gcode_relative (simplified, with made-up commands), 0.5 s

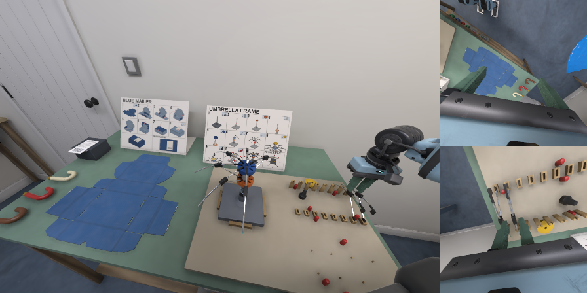R 415 -563 929, 0 1 -100, 38 93 1, 22. L 371 466 1292, 0 0 -100, 0 100 0, 110. Base. Head -12 36. Camera 186 -18 1357, 79 -17 -59, -21 -98 0

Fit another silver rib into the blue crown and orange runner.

T1 G91 G1 X2.7 Y-0.2 Z-33.4 A-0.5 B0.1 C0.5 S22.3
